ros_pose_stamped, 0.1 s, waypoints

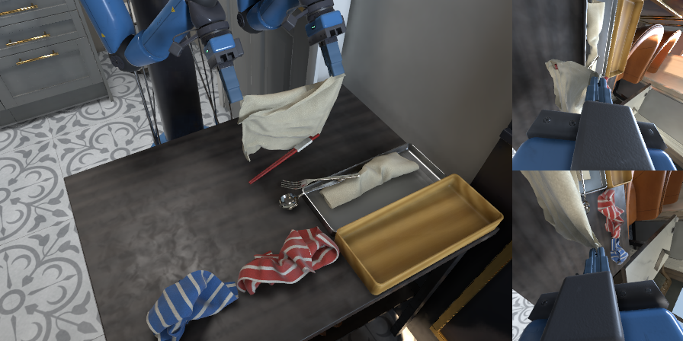R 477 -17 245, 66 0 -75, 75 -9 66, 1. L 502 233 245, 66 0 -75, 75 -8 66, 3. Base. Camera 1106 -290 790, -58 30 -76, 46 89 -1
right_pose: {position: {x: 0.4775, y: -0.0173, z: 0.2451}, orientation: {x: 0.691, y: 0.631, z: 0.259, w: 0.240}}
right_gripper: {position: 0.0015}
left_pose: {position: {x: 0.5016, y: 0.2330, z: 0.2446}, orientation: {x: 0.688, y: 0.634, z: 0.260, w: 0.238}}
left_gripper: {position: 0.0028}
base: {forward: 0.0000, left: 0.0000, turn_left: 0.000}

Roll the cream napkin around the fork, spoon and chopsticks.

right_pose: {position: {x: 0.4405, y: -0.0162, z: 0.1824}, orientation: {x: 0.709, y: 0.655, z: 0.193, w: 0.178}}
right_gripper: {position: 0.0032}
left_pose: {position: {x: 0.4625, y: 0.2344, z: 0.1816}, orientation: {x: 0.710, y: 0.654, z: 0.193, w: 0.178}}
left_gripper: {position: 0.0048}
base: {forward: 0.0000, left: 0.0001, turn_left: 0.000}
